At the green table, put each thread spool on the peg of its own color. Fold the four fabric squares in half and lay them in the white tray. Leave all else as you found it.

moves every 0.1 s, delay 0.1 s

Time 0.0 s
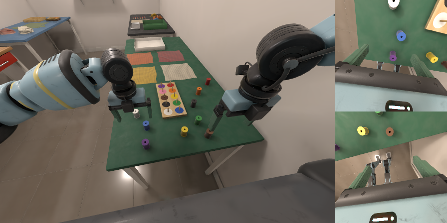C548 R548572303500600500599500516110e608480272 L468587324500600500599500516110e401543286 E491549

hold
E508500
E529500
E559499
E591499
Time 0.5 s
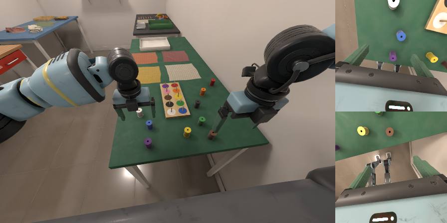C548 R552572300500600500600500509110e610480264 L474587326500600500600500509110e405543292 E494549

E619499
E638498
E648498
E648498
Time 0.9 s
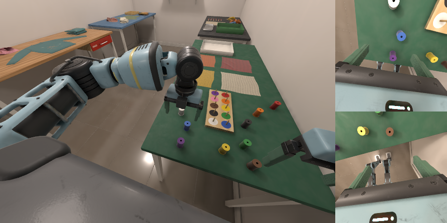C548 R577572265500600499591500459110e610480206 L522587327500600500591500459110e445543332 E524548

E637499
E616499
E586499
E552499
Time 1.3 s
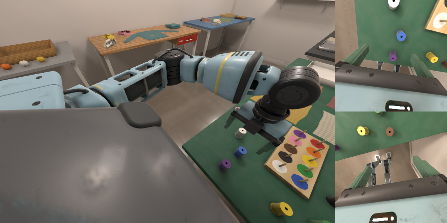C548 R581572217500600499553500415110e575480150 L569587299500600500553500415110e507543346 E558548

hold
hold
hold
hold
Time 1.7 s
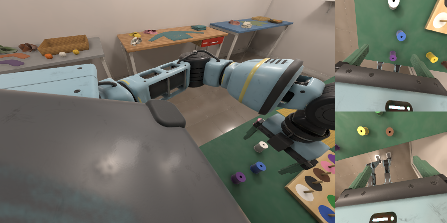C548 R578572207500600500542500409110e564481140 L576587290500600500542500409110e522543344 E565548

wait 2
E499500
E486501
E461503
E428505
E397506
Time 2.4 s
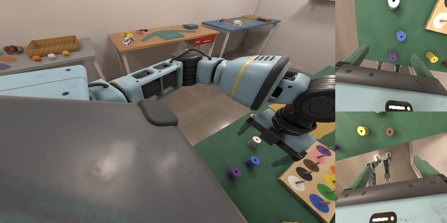C548 R581572215500600499550500414110e572480147 L571587297500600500550500413110e511543345 E560548

E373508
E359508
E358509
E369508
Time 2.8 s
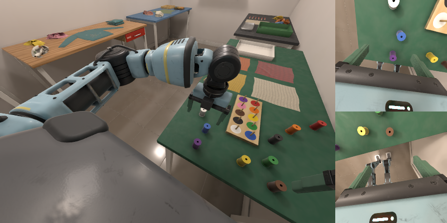C550 R579571260500600499588500453110e608480198 L528587325500600500588500452110e452542336 E528550

E392507
E424504
hold
hold
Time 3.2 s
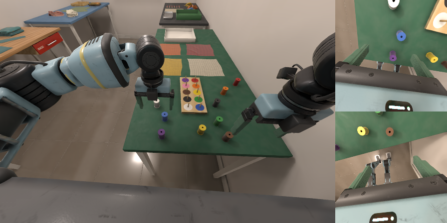C551 R560571293500600500600500496110e613480250 L486586329500600500600500496110e413542305 E502552

hold
hold
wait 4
B500503500
B500507500
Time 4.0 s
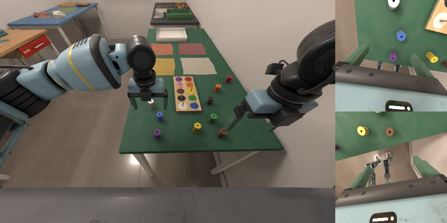C551 R558571295500600500600500500110e613480254 L483586329500600500600500499110e411542302 E500552

B500511500
B500516500
B500519500
B500522500
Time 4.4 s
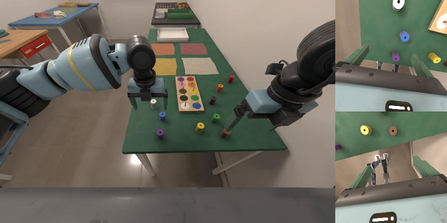C551 R558571295500600500600500500110e611480254 L483586329500600500600500499110e409542302 E500552

B500525500
B500529500
B500531500
B500533500
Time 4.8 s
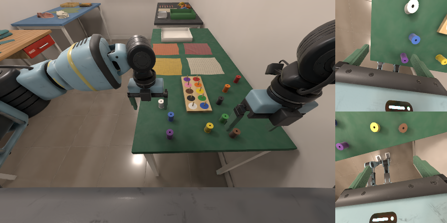C551 R558571295500600500600500500110e612480254 L483586329500600500600500499110e410542302 E500552

B500535500
B500536500
B500536500
B500537500
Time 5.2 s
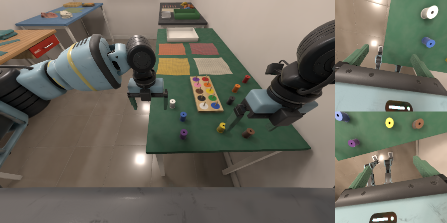C551 R558571295500600500600500500110e610480254 L483586329500600500600500499110e409542302 E500552

B500537500
B500537500
B500536500
B500534500
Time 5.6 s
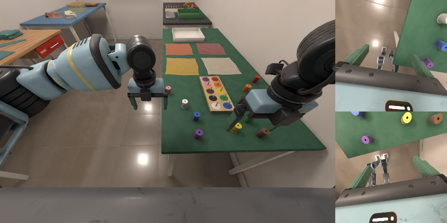C551 R558571295500600500600500500110e613480254 L483586329500600500600500499110e411542302 E500552

B500532500
B500530500
B500528500
B500525500
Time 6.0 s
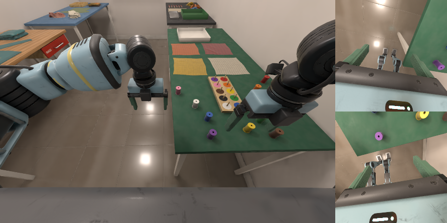C551 R558571295500600500600500500110e613480254 L483586329500600500600500499110e411542302 E500552

B500521500
B500517500
B500514500
B500510500
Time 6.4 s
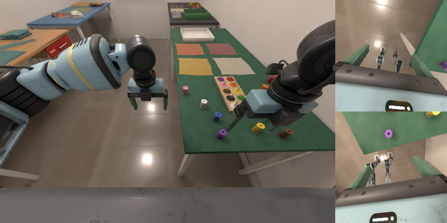C551 R558571295500600500600500500110e613480254 L483586329500600500600500499110e411542302 E500552

B500506500
hold
B501502498
B502503495
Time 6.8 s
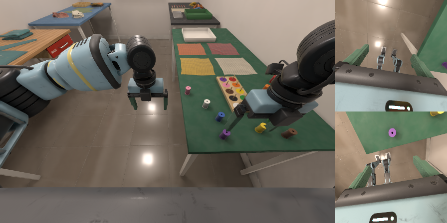C551 R558571295500600500600500500110e613480254 L483586329500600500600500499110e411542302 E500552

B503505493
B504508491
B505510488
B506512484
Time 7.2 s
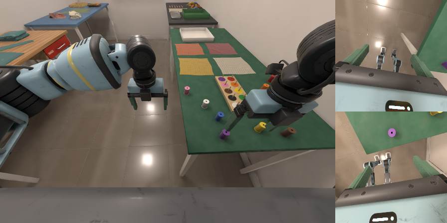C551 R558571295500600500600500500110e612480254 L483586329500600500600500499110e410542303 E500552

B508513482
B509515480
B510517477
B511519474
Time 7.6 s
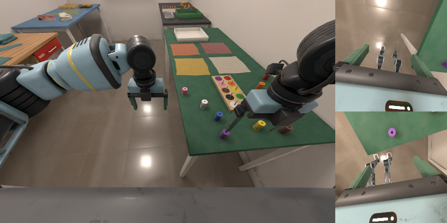C551 R558571295500600500600500500110e612480254 L483586329500600500600500499110e411542302 E500552

B512521472
B513522470
B514524468
B515526466
